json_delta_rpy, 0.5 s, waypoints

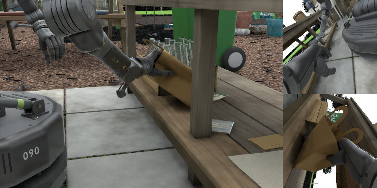R 548 -358 305, 69 -64 -33, 72 62 31, 0, tips 15 43 123, 21 54 125, 4 53 124, -12 53 120, -24 51 106. L 428 117 329, -12 -32 -94, 32 89 -34, 44, tips 15 -17 124, 21 -76 125, 4 -76 125, -12 -77 122, -28 -78 109. Camera -448 -853 550, 81 51 -28, 53 -85 -1

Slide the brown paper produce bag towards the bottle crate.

{"right": {"position": {"x": 0.0, "y": -17.3, "z": 55.8}, "rotation": {"roll": 1.1, "pitch": -1.9, "yaw": -2.8}, "thumb": {"thumb_x": 0.9, "thumb_y": 4.8, "thumb_z": -1.9}, "index": {"index_x": -0.2, "index_y": -4.0, "index_z": -1.5}, "middle": {"middle_x": 0.3, "middle_y": -1.3, "middle_z": -0.4}, "ring": {"ring_x": 0.0, "ring_y": -0.2, "ring_z": -0.1}, "little": {"little_x": 0.0, "little_y": -0.1, "little_z": -0.1}}, "left": {"rotation": {"roll": 0.1, "pitch": 0.0, "yaw": 0.0}, "thumb": {"thumb_x": 0.1, "thumb_y": 0.5, "thumb_z": 0.2}, "index": {"index_x": 0.0, "index_y": 0.2, "index_z": 0.2}, "middle": {"middle_x": 0.0, "middle_y": 0.1, "middle_z": 0.0}, "ring": {"ring_x": 0.0, "ring_y": 0.2, "ring_z": 0.0}}}
